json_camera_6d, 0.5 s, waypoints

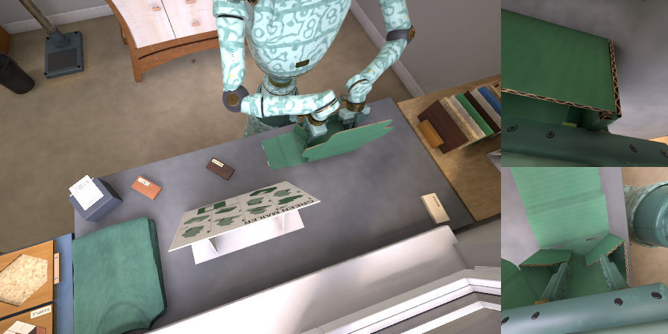R 232 -132 907, -2 33 95, -26 -91 31, 51. L 435 -142 973, 13 77 62, 96 -26 11, 10. Base. Camera 872, 0 -37 -93
{"right": {"position": [0.232, -0.132, 0.907], "rotation": [-0.964, 0.245, -0.101, -0.264, -0.913, 0.310], "gripper": 0.051}, "left": {"position": [0.435, -0.142, 0.973], "rotation": [-0.245, -0.580, 0.777, 0.960, -0.256, 0.111], "gripper": 0.010}, "base": [0.000, 0.000, 0.000]}

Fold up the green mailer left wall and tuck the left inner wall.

{"right": {"position": [0.231, -0.130, 0.910], "rotation": [-0.964, 0.244, -0.103, -0.264, -0.914, 0.309], "gripper": 0.051}, "left": {"position": [0.437, -0.137, 0.984], "rotation": [-0.244, -0.575, 0.781, 0.960, -0.257, 0.111], "gripper": 0.025}, "base": [0.000, 0.000, 0.000]}
